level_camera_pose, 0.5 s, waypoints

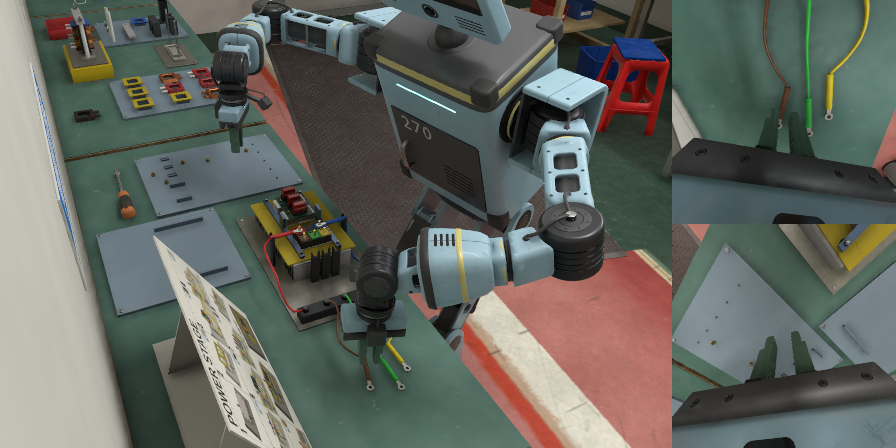R -223 766 1314, 0 100 1, -12 1 -99, 22. L 93 871 730, 0 100 -1, 99 0 12, 15. Base. Camera 911, 2 61 79, 100 -3 0
R444692578500600501488501401022 L523718433500600499599500512015 B500500500

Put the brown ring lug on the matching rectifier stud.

L523727431500600499599501512015
